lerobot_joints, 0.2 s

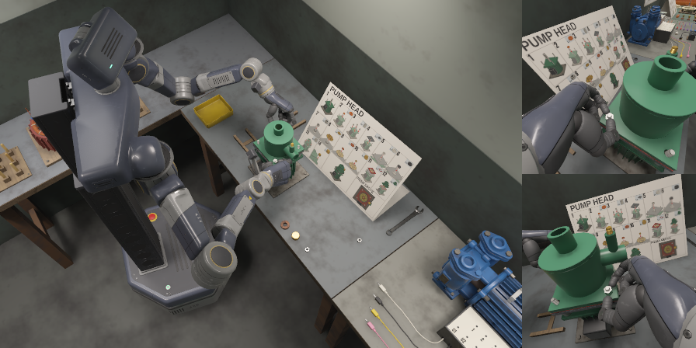R joints 71 80 -121 114 18 -15 116, 453 -116 171, 8 74 -67, 99 -11 -1, 8, tips 17 30 105, 18 63 106, 7 45 63, -10 43 56, -22 42 51. L joints 22 35 -40 87 53 -73 13, 519 4 172, -23 -53 -82, -92 40 0, 1, tips 20 -35 105, 18 -60 106, 6 -43 65, -9 -40 59, -21 -40 53. Torso joints 574. Base. Camera 186 -902 1466, 14 50 -86, 95 -31 -3
{"right_j1.pos": 70.5, "right_j2.pos": 79.8, "right_j3.pos": -121.4, "right_j4.pos": 114.2, "right_j5.pos": 17.8, "right_j6.pos": -14.8, "right_j7.pos": 116.2, "right_grip.pos": 9, "right_thumb_x.pos": 17.0, "right_thumb_y.pos": 30.3, "right_thumb_z.pos": 105.5, "right_index_x.pos": 18.2, "right_index_y.pos": 62.7, "right_index_z.pos": 106.4, "right_middle_x.pos": 6.5, "right_middle_y.pos": 44.8, "right_middle_z.pos": 62.6, "right_ring_x.pos": -10.0, "right_ring_y.pos": 43.0, "right_ring_z.pos": 55.7, "right_little_x.pos": -22.1, "right_little_y.pos": 41.7, "right_little_z.pos": 50.6, "left_j1.pos": 21.8, "left_j2.pos": 34.7, "left_j3.pos": -40.1, "left_j4.pos": 87.2, "left_j5.pos": 52.7, "left_j6.pos": -73.3, "left_j7.pos": 13.1, "left_grip.pos": 1, "left_thumb_x.pos": 19.6, "left_thumb_y.pos": -35.4, "left_thumb_z.pos": 105.4, "left_index_x.pos": 18.4, "left_index_y.pos": -59.7, "left_index_z.pos": 105.8, "left_middle_x.pos": 6.5, "left_middle_y.pos": -43.2, "left_middle_z.pos": 65.3, "left_ring_x.pos": -9.5, "left_ring_y.pos": -40.5, "left_ring_z.pos": 58.5, "left_little_x.pos": -21.1, "left_little_y.pos": -40.1, "left_little_z.pos": 53.0, "t1.pos": 573.5, "forward.pos": 0.0, "left.pos": 0.0, "turn_left.pos": 0.0}

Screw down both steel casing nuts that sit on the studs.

{"right_j1.pos": 66.3, "right_j2.pos": 85.9, "right_j3.pos": -123.8, "right_j4.pos": 109.6, "right_j5.pos": 21.1, "right_j6.pos": -4.1, "right_j7.pos": 115.5, "right_grip.pos": 4, "right_thumb_x.pos": 17.0, "right_thumb_y.pos": 33.3, "right_thumb_z.pos": 106.5, "right_index_x.pos": 18.2, "right_index_y.pos": 59.7, "right_index_z.pos": 107.9, "right_middle_x.pos": 6.5, "right_middle_y.pos": 43.8, "right_middle_z.pos": 74.6, "right_ring_x.pos": -10.0, "right_ring_y.pos": 40.0, "right_ring_z.pos": 65.7, "right_little_x.pos": -21.1, "right_little_y.pos": 38.7, "right_little_z.pos": 59.7, "left_j1.pos": 21.2, "left_j2.pos": 36.7, "left_j3.pos": -39.8, "left_j4.pos": 83.9, "left_j5.pos": 56.9, "left_j6.pos": -74.5, "left_j7.pos": 8.2, "left_grip.pos": 0, "left_thumb_x.pos": 21.2, "left_thumb_y.pos": -58.5, "left_thumb_z.pos": 89.7, "left_index_x.pos": 22.9, "left_index_y.pos": -39.3, "left_index_z.pos": 92.8, "left_middle_x.pos": 6.5, "left_middle_y.pos": -44.2, "left_middle_z.pos": 63.3, "left_ring_x.pos": -10.0, "left_ring_y.pos": -41.0, "left_ring_z.pos": 57.5, "left_little_x.pos": -21.0, "left_little_y.pos": -40.9, "left_little_z.pos": 51.7, "t1.pos": 573.1, "forward.pos": 0.0, "left.pos": 0.0, "turn_left.pos": 0.0}
